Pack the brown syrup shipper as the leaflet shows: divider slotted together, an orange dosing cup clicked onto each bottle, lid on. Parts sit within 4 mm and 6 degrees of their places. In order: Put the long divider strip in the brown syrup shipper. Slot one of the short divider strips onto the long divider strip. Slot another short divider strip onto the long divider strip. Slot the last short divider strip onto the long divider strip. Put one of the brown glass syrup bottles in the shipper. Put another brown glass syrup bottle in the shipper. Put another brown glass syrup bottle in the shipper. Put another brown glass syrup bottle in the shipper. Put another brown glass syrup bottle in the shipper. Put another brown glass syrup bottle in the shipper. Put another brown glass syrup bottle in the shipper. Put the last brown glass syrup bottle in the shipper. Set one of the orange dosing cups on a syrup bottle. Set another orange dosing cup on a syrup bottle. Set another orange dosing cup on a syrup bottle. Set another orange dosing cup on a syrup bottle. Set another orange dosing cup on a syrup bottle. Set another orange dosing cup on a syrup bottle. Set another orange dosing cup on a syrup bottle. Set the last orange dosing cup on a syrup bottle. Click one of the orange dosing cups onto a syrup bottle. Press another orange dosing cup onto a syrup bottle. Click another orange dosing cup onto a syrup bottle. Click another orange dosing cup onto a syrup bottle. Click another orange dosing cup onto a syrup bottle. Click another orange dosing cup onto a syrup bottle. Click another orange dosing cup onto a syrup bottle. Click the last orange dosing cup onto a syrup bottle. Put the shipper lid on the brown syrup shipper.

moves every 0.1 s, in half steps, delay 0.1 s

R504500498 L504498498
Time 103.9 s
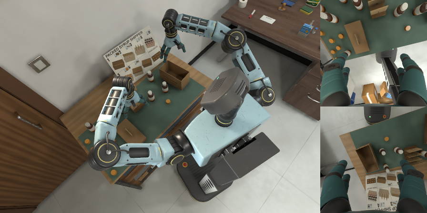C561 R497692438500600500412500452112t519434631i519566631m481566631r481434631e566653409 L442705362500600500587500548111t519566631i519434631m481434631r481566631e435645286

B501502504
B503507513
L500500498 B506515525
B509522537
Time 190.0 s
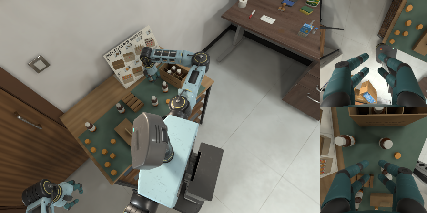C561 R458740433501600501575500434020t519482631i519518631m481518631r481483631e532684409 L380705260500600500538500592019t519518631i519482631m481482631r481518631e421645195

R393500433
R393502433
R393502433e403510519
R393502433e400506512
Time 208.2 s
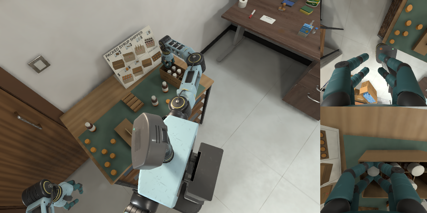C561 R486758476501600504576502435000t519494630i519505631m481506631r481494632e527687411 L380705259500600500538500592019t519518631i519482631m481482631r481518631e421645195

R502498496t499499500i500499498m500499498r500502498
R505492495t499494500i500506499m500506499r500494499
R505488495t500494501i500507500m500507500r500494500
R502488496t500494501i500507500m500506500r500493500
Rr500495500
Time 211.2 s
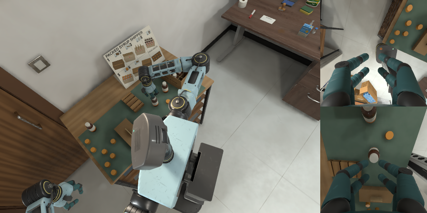C561 R456747406500600501576500435020t519482631i519518631m481518631r481482631e532685409 L379705259500600500538500592019t519518631i519482631m481482631r481518631e421645195

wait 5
R502500500
hold
hold
hold
R509516507
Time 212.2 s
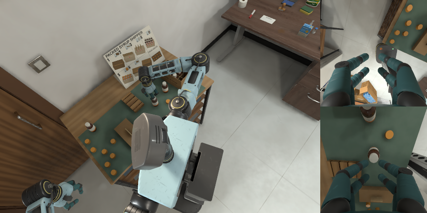C561 R456747406500600500576500434020t519482631i519518631m481518631r481482631e532685409 L379705259500600500538500592019t519518631i519482631m481482631r481518631e421645195

R514532514500498502500
R516546514
R511550509t500506500i500495500m500495500r500506500
R505542505500500500500
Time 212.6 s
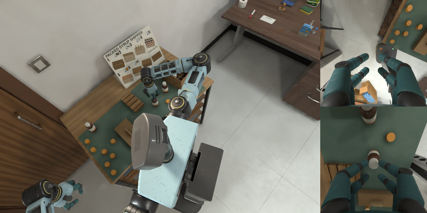C561 R458754409500600500576500435019t519483631i519518631m481517631r481483631e533684408 L380705259500600500538500592019t519518631i519482631m481482631r481518631e421645195

R504532500t500506500
R502516498t500506500i500495500m500495500r500506500
Rt500506500i500495500m500495500r500506500
Rt500506500i500495500m500495500r500506500
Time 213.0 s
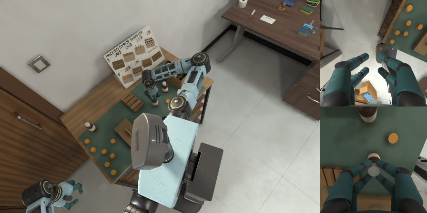C561 R458759409500600500576500435007t519490631i519512631m481512631r481489631e532685408 L379705260500600500538500592019t519518631i519482631m481482631r481518631e421645195

Rt500505500i500495500m500495500r500506500
Ri500495500m500495500
Ri500495500m500494500r500504499
Rt500506497i500493497m500493497r500508496
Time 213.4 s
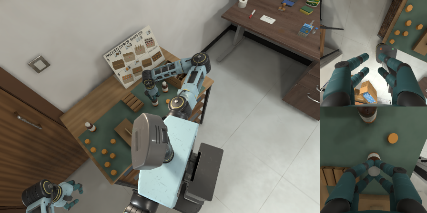C561 R458758409500600500576500435000t519494632i519509632m481509632r481493632e533685408 L379705259500600500538500592019t519518631i519482631m481482631r481518631e421645195

Rt500509496i500488495m500488495r500513494
Rt500511494i500485492m500485492r500517491
Rt500512494i500483491m500483491r500519491
Rr500518491
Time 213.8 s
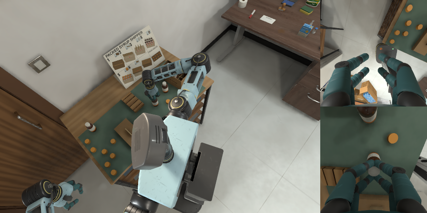C561 R458759409500600500576500435000t519496631i519507631m481507631r481495631e533685408 L379705259500600500538500592019t519518631i519482631m481482631r481518631e421645195

R500494498
R502474498
R502446502
R507416513e519500492
